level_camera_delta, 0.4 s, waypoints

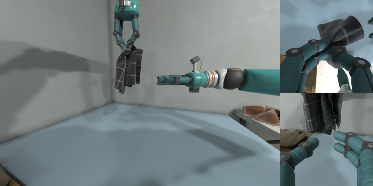R 83 3 357, -99 2 13, 13 0 99, 24, tips 0 -21 145, 12 20 146, -12 20 147. L -52 -126 371, -7 99 13, 94 11 -31, 0, tips 0 8 146, 12 -3 146, -12 -3 148. Base. Head -5 8. Camera 198, 0 14 99, 100 0 0

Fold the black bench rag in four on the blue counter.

R489501504500503501500t500500500i500500501m500500500 L500500500501480498500t500469481i500522487m500526485 B500500500
